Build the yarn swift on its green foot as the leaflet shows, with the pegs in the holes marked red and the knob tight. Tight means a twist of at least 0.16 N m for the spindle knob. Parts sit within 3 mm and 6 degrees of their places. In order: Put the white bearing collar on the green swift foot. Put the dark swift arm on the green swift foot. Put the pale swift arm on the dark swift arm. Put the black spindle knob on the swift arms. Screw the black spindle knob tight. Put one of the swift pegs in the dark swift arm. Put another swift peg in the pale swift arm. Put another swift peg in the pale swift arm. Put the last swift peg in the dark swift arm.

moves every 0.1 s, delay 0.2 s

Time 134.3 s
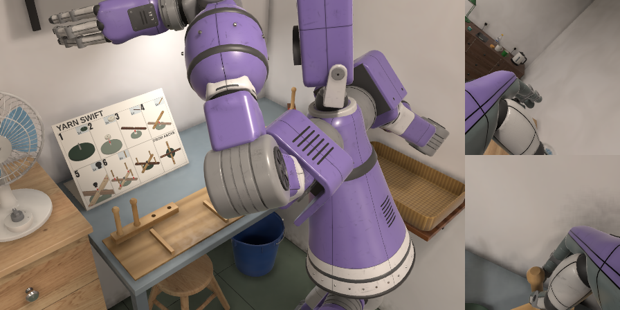C535 R608718632454582532561503579006t515531624i516558626m507545562r490543556e644675527 L442556435424520562562494578096t515512623i521394624m504394625r487393622e506587364

Rt500494500i499507500m500500502r500499502
Rt500491500i499512499r500499505
Rt500494500m500499507r500499505
Rt500498500i500506500m500499504r500499505
Rm500499508r500499505
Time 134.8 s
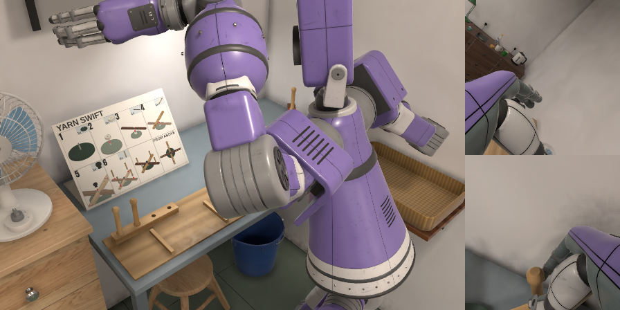C535 R608718632454582532561503579013t515526624i515563626m507545563r490543557e644675527 L442556435424520562562494578096t515512623i521394624m504394625r487393622e506587364

R501497499r500498504
R502493499r500499503
R504485497m499500502e507491498
R505478496e509488498
R507471495e510487496
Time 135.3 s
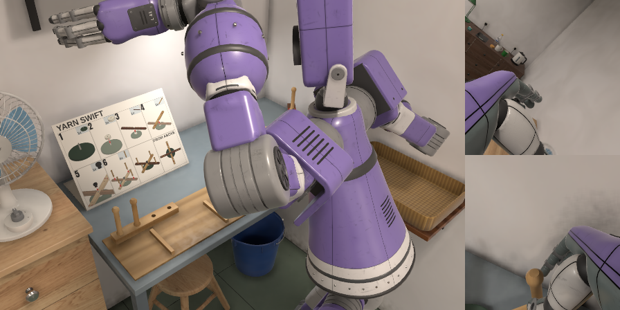C535 R608716632454583533561503579020t515522624i515572626m507543573r490540565e645675527 L442556435424520562562494578096t515512623i521394624m504394625r487393622e506587364

R508467494e510486496
R508467495
R507472496
R505481497
R503487498
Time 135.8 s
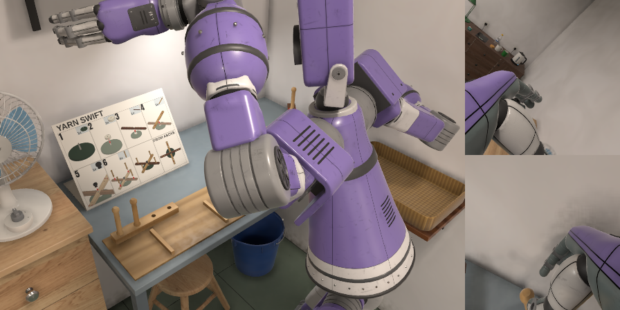C535 R612702629454582533561503579020t515522624i515572626m506543574r490540566e649668525 L442556434424520562562494578096t515512623i521394624m504394625r487393622e506586364

R502493499
hold
hold
hold
R499501500
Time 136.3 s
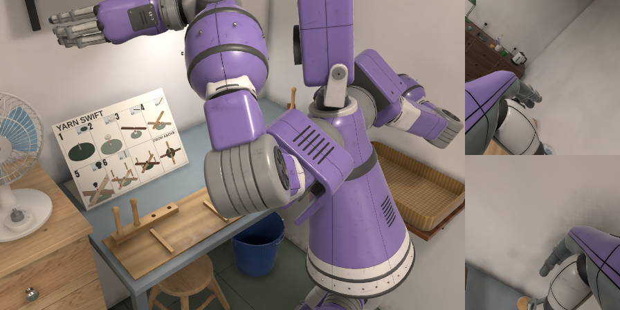C535 R613696628454583532561503579020t515522624i515572626m506543574r490540566e651666524 L442556435424520562562494578096t515512623i521394624m504394625r487393622e506586364

R494504499499499501500
R483508497498496502500
R469513495497492502500e492510507
R455518493496488503500e487516510
R442521489495484504500e482520513
R430519485495481504500e479521515
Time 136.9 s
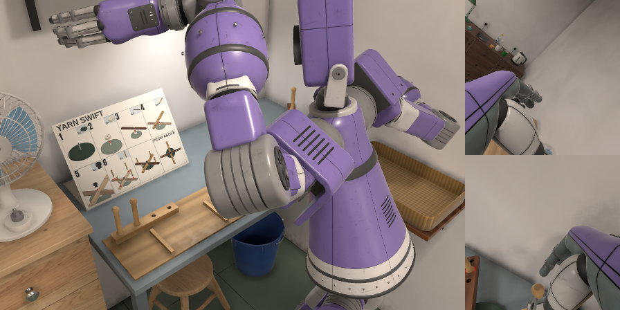C535 R604700627450582526555507583020t515522624i515572626m506543574r490540566e649668526 L442556435424520562562494578096t515512623i521394624m504394625r487393622e506586364

R418517480495477504500e474522519
R410513474496474505500e471521521
R404506468497471505500e467520523
R403500461498469505500e464518524
R406493456500467505500e463515525
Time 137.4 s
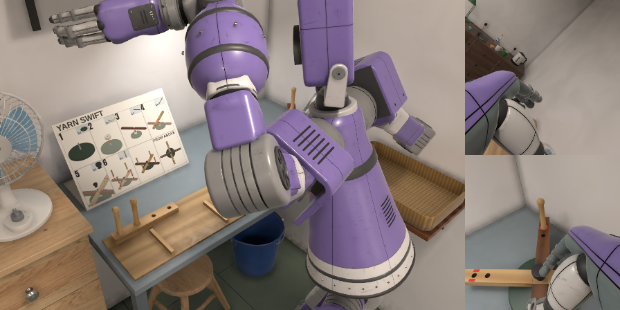C535 R564708616439579498519518597020t515522624i515572626m506543574r490540566e638679534 L442556435424520562562494578096t515512623i521394624m504394625r487393622e506586364

R409489449502465504500e461512525
R418485447504466504500e462508525
R426480445505467504500e462503524
R437479445506469503500
R450479449507472502500
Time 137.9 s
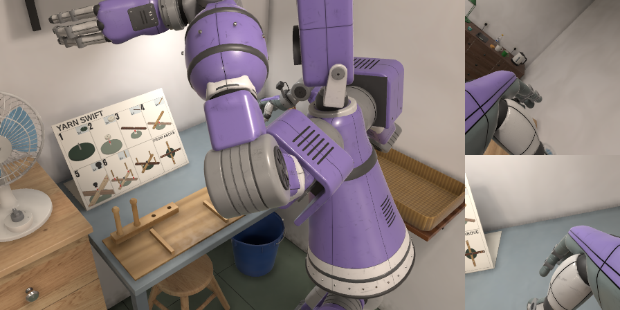C535 R518704590446576465461514591020t515522624i515572626m506543574r490540566e619686547 L442556435424520562562494578096t515512623i521394624m504394625r487393622e506586364

R461483454507474501500
R470485460507477502500e476494515
R477488466506481502500e481493513
R484491474505486501500e486494510
R491494483503491500500
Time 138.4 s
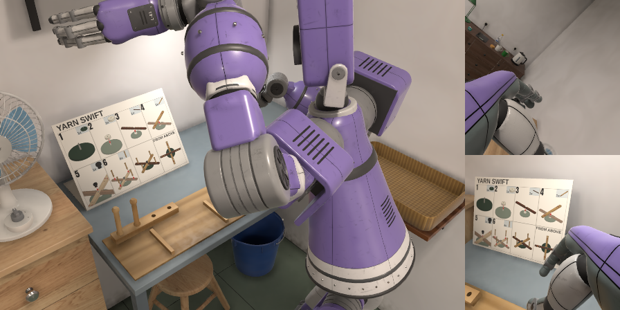C535 R498695568462580454426504567020t515522624i515572626m506543574r490540566e602685557 L442556435424520562562494578096t515512623i521394624m504394625r487393622e506586364

R495497491502495500500
hold
R500500499
hold
hold
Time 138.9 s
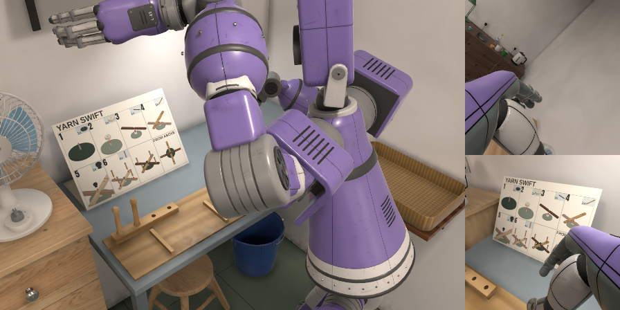C535 R493693560469583453417500556020t515522624i515572626m506543574r490540566e597683560 L442556435424520562562494578096t515512623i521394624m504394625r487393622e506586364

R497498498
R493495496
R487493491
R480493486
R472493479
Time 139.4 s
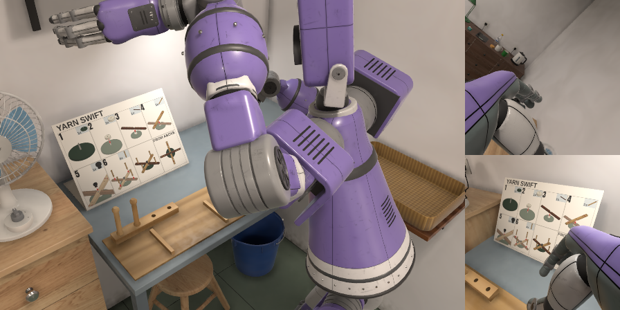C535 R492692559469583453417500556020t515522624i515572626m506543574r490540566e596683560 L442556435424520562562494578096t515512623i521394624m504394625r487393622e506586364

R466493475
R461496471
R459499470
R457503468
R457506468
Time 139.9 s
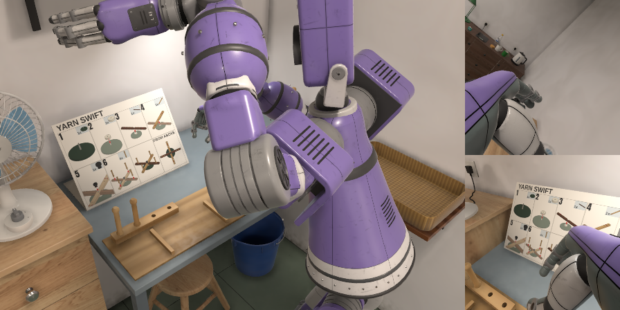C535 R475689547469583453417500556020t515522624i515572626m506543574r490540566e579686558 L442556435424520562562494578096t515512623i521394624m504394625r487393622e506586364

R458510469
R459513469
R460517471500500501500
R461522471
R464527473e476499483
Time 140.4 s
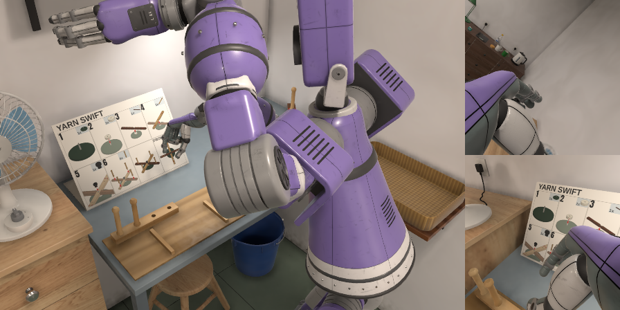C535 R453693530469583453417501555020t515522624i515572626m506543574r490540566e558688549 L442556435424520562562494578096t515512623i521394624m504394625r487393622e506586364

R468531476500500500500e480496488
R473535481e484499487
R478537484e488503482
R485534489
R489529493
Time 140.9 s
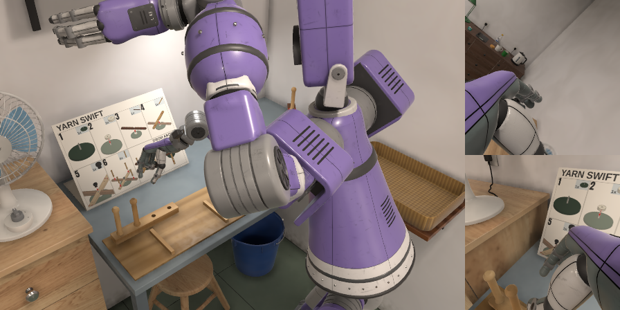C535 R436708518470583453416501555020t515522624i515572626m506543574r490540566e545688540 L442556435424520562562494578096t515512623i521394624m504394625r487393622e506586364

R494522497
R497514498
R500507500
hold
hold
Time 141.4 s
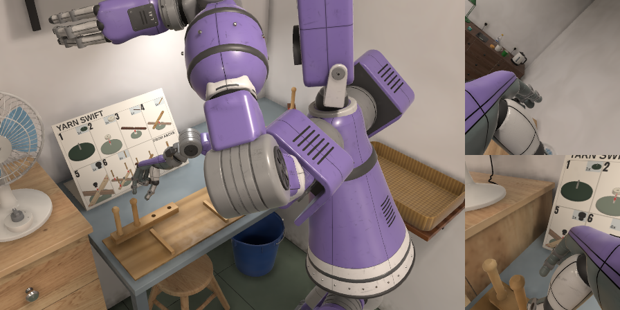C535 R432719515469583453416500555020t515522624i515572626m506543574r490540566e542689534 L442556435424520562562494578096t515512623i521394624m504394625r487393622e506586364

R500500500
hold
R498502498
R497504496
R494507492
R493510489
R492512487
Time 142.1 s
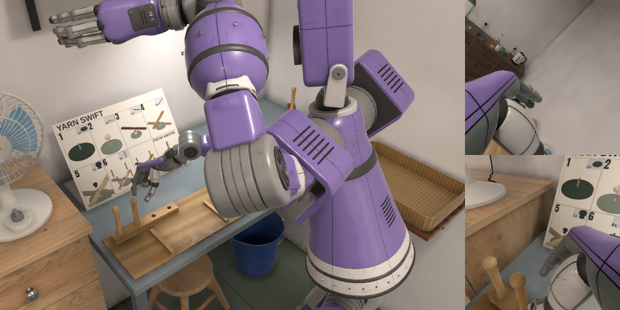C535 R432720515469582453417500555020t515522624i515572626m506543574r490540566e542689533 L442556435424520562562494578096t515512623i521394624m504394625r487393622e506586364

R493511489t500502500i500496500
R494508491t500504500i500494500
R496505495t500504500i500494500
Rt500504500i500494499
R500501500500501500500t500503500i500494500
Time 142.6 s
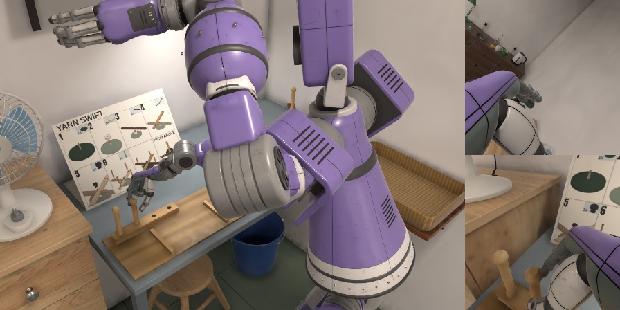C535 R428726509469582453417500555017t515524624i515569626m506543574r490540566e539689528 L442556435424520562562494578096t515512623i521394624m504394625r487393622e506586364

Rt500503500i500495500
Rt500504500i500495500
Rt500504500i501494500
Rt500504500i501495500
Rt500501500i500498499
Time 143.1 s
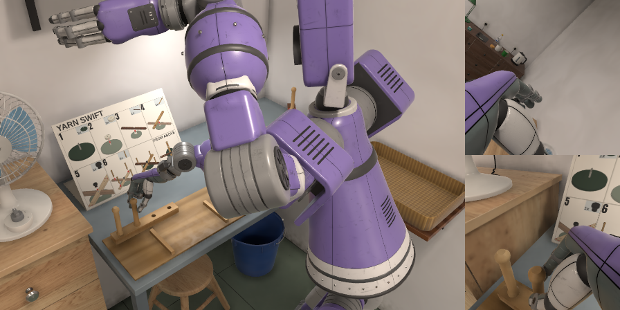C535 R428726509469582453417500556007t515529624i516560626m506543574r490540566e538689527 L442556435424520562562494578096t515512623i521394624m504394625r487393622e506586364

Rt500505498i500494497m500500499r500500499
R500499500t501511497i501490496m501500497r500500497
R500497500t501513496i502488496
R500493500i502489496m500500497r500500497
R500488500t501513496i502488496m500500497r500500497
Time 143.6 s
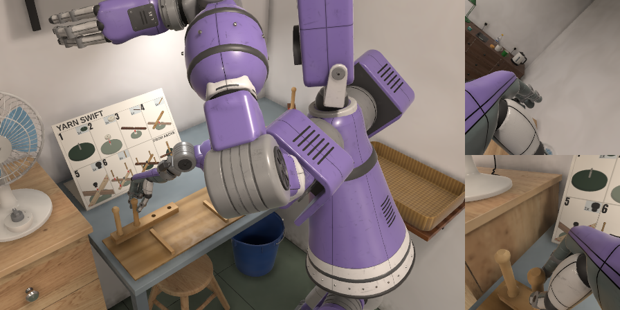C535 R428726508469582453417500556004t515531624i516557625m506544573r490541565e538689527 L442556435424520562562494578096t515512623i521394624m504394625r487393622e506586364

R501482501m500500497
R504477505m500500497r500500497
R507473510
R513473517500502500500t502512497m500500497r500501497e509498518
R518475524500504500500e514500522
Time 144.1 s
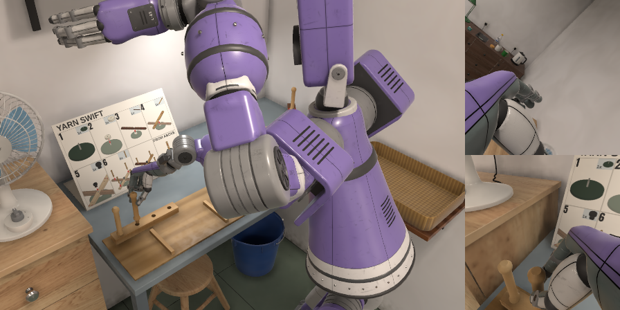C535 R428719509468583453417500556003t515532624i516557625m507544568r490541560e538689529 L442556434424520562562494578096t515512623i521394624m504394625r487393622e506586364

R525480532500505500500e521502523
R529485538500506500500m500500497r500501499e526501528
R532489543500507500500e531500529
R533493544500507499500e532501526
R534493544500507500500m500501499r500501499e533501522
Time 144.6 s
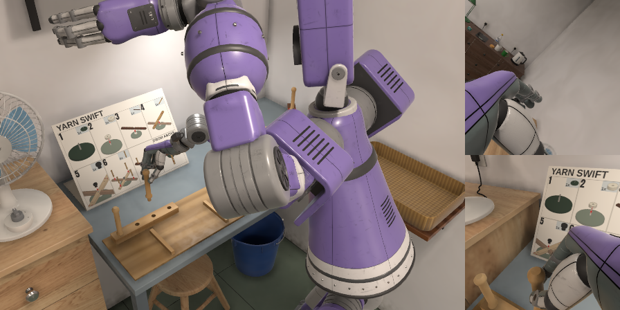C535 R438707523465582456421499562003t515532624i516557625m507544565r490542557e547689540 L442556434424520562562494578096t515512623i521394624m504394625r487393622e506586364

R534495544500508500500e534500521
R533496543500508500500
R534497545500508499500
R534497545499508499500
R534497546500508500500
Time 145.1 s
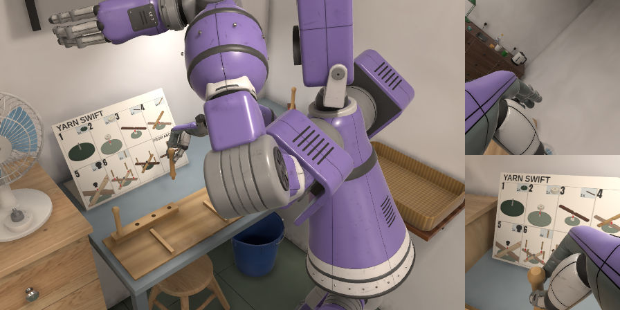C535 R456704545459583461431499572004t515532624i516557625m507545563r490543556e564689552 L442556435424520562562494578096t515512623i521394624m504394625r487393622e506587364

R534498544500508500500
R534499544500508500500
R534499544500508500500e534487512
R534500544500508500500
R534499545500508500500
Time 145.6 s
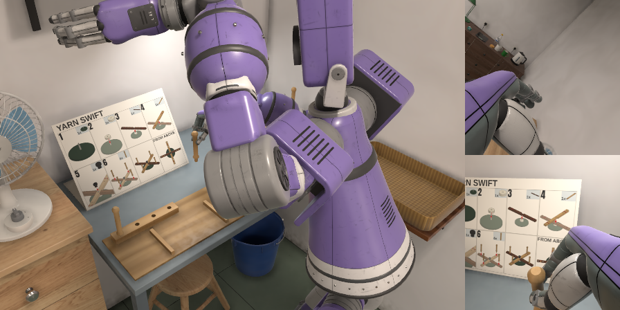C535 R473703569454582467442500581004t515532624i516557625m507545563r490543556e582686558 L442556435424520562562494578096t515512623i521394624m504394625r487393622e506587364

R533501544500508499500
R534500545500508499500
R533501543500508500500
R535502545500508500500
R534502544500508500500
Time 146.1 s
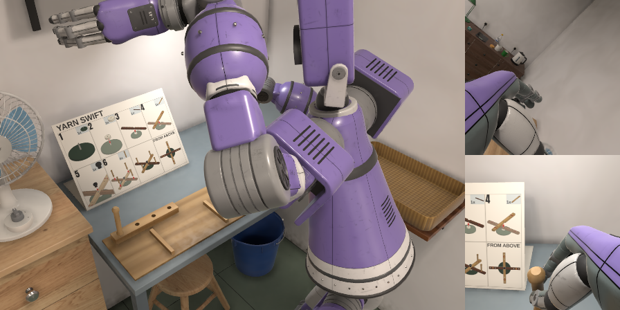C535 R490703591450583474454500589004t515532624i516557625m507545563r490543556e597679563 L442556435424520562562494578096t515512623i521394624m504394625r487393622e506586364

R534502544500508500500
R534503544500509500500e517485505
R533505544501508500500
R533506544501508500500
R530508539500507500500
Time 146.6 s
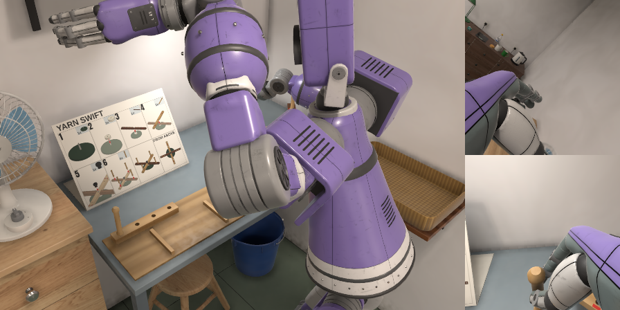C535 R506703612447582480465500594004t515532624i516557625m507545563r490543556e608672565 L442556435424520562562494578096t515512623i521394624m504394625r487393622e506586364

R527510534500506499500
R521512527500504499500
R515511521501503500500
R509509513
R505507506500501500500
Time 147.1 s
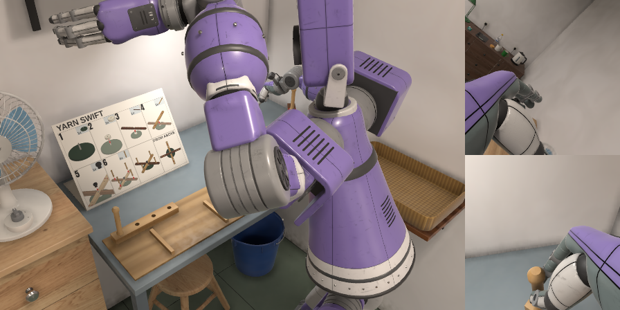C535 R522708633445583487477500597004t515532624i516557625m507545563r490543556e611669566 L442556435424520562562494578096t515512623i521394624m504394625r487393622e506586364

R502504502
R500502500
hold
hold
R500501500
hold
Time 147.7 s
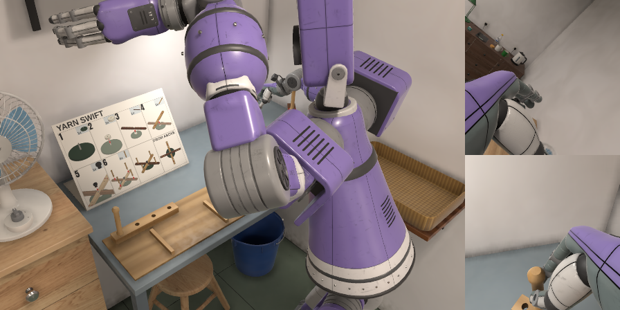C535 R525711637445583488479500598004t515532624i516557625m507545563r490543556e610669566 L442556435424520562562494578096t515512623i521394624m504394625r487393622e506586364

R500503500499500500500
R500505500
R500506500
R500506500
R500504500
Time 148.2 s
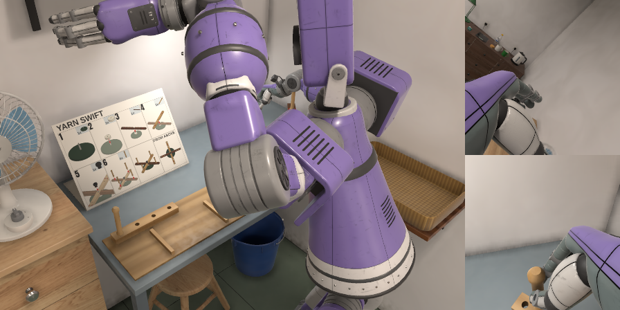C535 R525713637445582487479501598004t515532624i516557625m507545563r490543556e610670566 L442556435424520562562494578096t515512623i521394624m504394625r487393622e506586364

R500503500
hold
hold
hold
R500502500
R500504500
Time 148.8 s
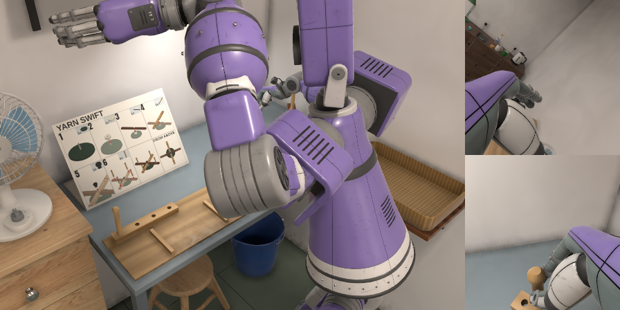C535 R525714637445582487479501598004t515532624i516557625m507545563r490543556e609671566 L442556435424520562562494578096t515512623i521394624m504394625r487393622e506586364

R500506500
R500506500
R500505500
R500503500t501509497i501491497
Rt500503499i500497499
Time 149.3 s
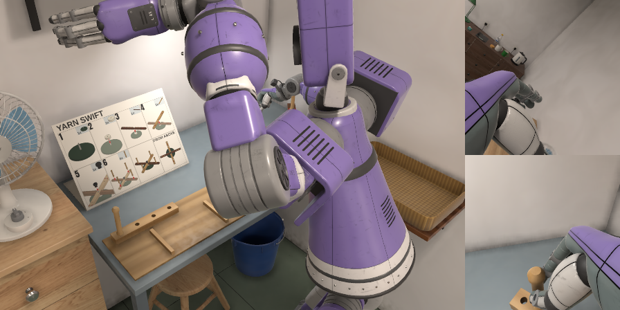C535 R525717637445582487479501598004t515532624i516557625m507545563r490543556e609672565 L442556435424520562562494578096t515512623i521394624m504394625r487393622e506586364

R500500500499500500500t500499500i500501500
Rt500499500i500501500
Rt500498500i500502500
Rt501498500i500502500
Rt500495500i499507500m500500502r500499502
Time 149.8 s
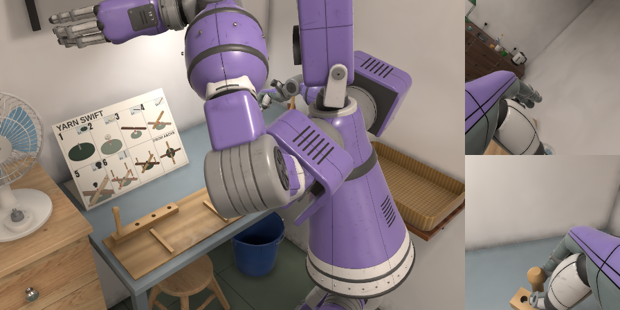C535 R525717637445582487479502598007t515530624i516559626m507545563r490543556e608672565 L442556435424520562562494578096t515512623i521394624m504394625r487393622e506586364

Rt500492500i499511500r500499505
Rt500494500m500499507r500497506
Rt500497500m500499504r500498506
Rm500499507r500499505
Rm499500505
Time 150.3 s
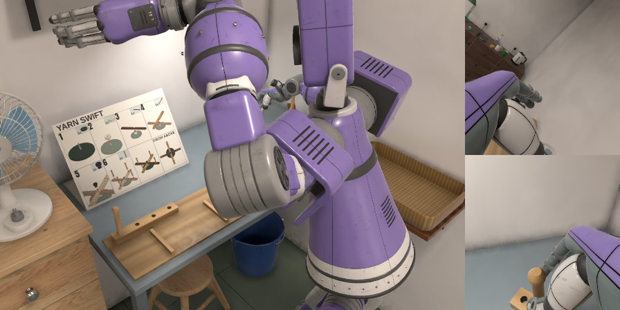C535 R525717637445582487479502598019t515522624i515570626m507544567r490541561e608672565 L442556435424520562562494578096t515512623i521394624m504394625r487393622e506586364

R501497501m499500505r500500502
R502493501
R504485501m500500501
R506478501
R509471502
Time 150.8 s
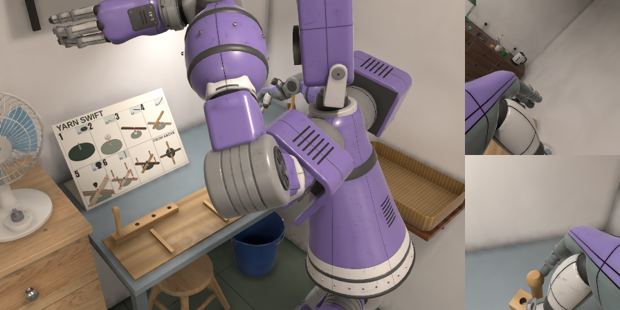C535 R525715637445582487479502598020t515522624i515572626m506543574r490540566e609671565 L442556435424520562562494578096t515512623i521394624m504394625r487393622e506586364

R510468502
R510468502
R509472502
R506480501
R504486501
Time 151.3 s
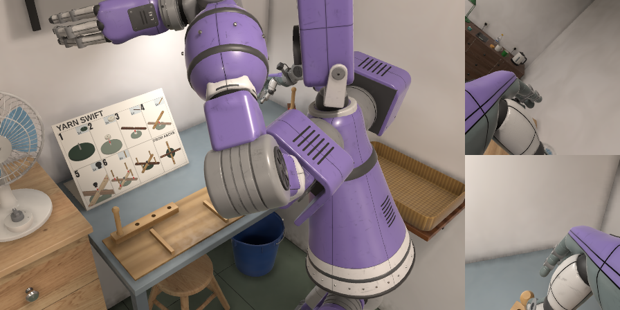C535 R530702638445582487479501598020t515522624i515571626m506543574r490540566e615664567 L442556435424520562562494578096t515512623i521394624m504394625r487393622e506586364

hold
hold
R500500501
hold
R500500500
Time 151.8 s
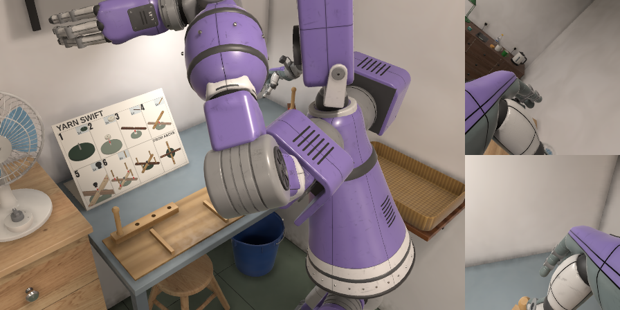C535 R531696639445582487479502598020t515522624i515571626m506543574r490540566e617660568 L442556435424520562562494578096t515512623i521394624m504394625r487393622e506586364

hold
R495502494500499500500
R482508478498494499500
R463516454496487498500
R445519428495481498500
R433516404496475499500e476532493
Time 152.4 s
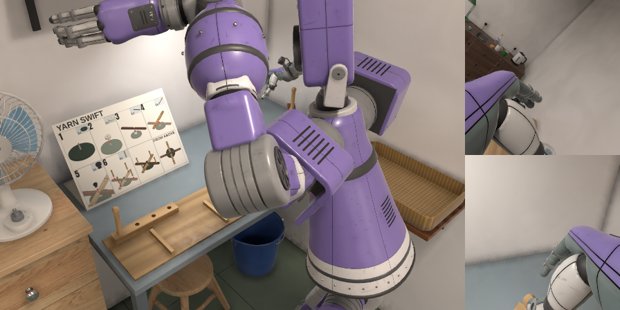C535 R530696637445582486478502597020t515522624i515571626m506543574r490540566e616661568 L442556435424520562562494578096t515512623i521394624m504394625r487393622e506586364

R431507388497471500500e469536490
R435496379499469501500e464534489
R445485379501469502500e462529489
R461479392503472504500e464524489
R474477410503477505500e469518490
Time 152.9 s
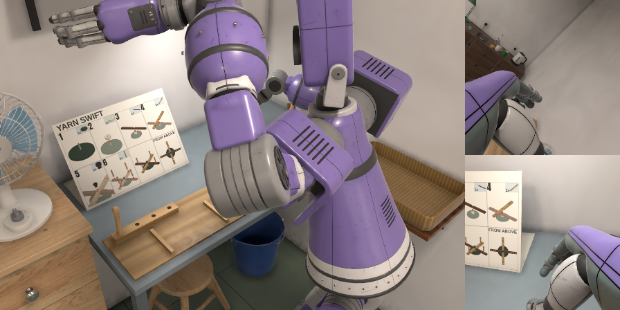C535 R497702585460582459437508577020t515522624i515571626m506543574r490540566e603676564 L442556435424520562562494578096t515512623i521394624m504394625r487393622e506586364

R486481436503484504500e477512493
R494488464501490502500
R498496488500496501500
hold
hold
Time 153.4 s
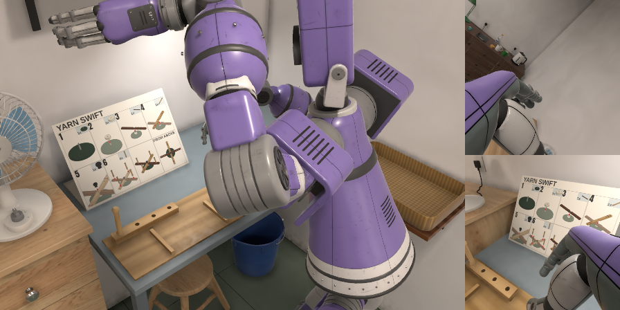C535 R485693545472583452414500551020t515522624i515571626m506543574r490540566e589684560 L442556434424520562562494578096t515512623i521394624m504394625r487393622e506586364

hold
R497498499
R493496496
R486494492
R479493488
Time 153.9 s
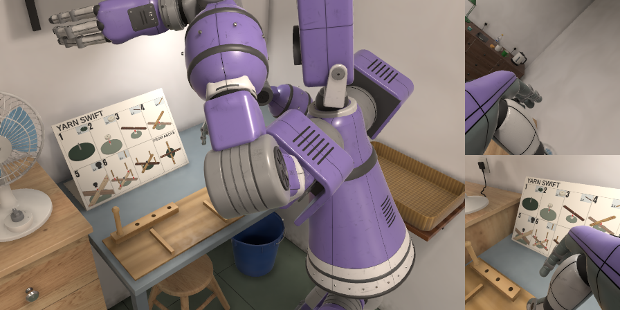C535 R485692544471582451414500550020t515522624i515571626m506543574r490540566e589684560 L442556435424520562562494578096t515512623i521394624m504394625r487393622e506586364

R471492482
R465493478
R459496475
R455500473
R454503472
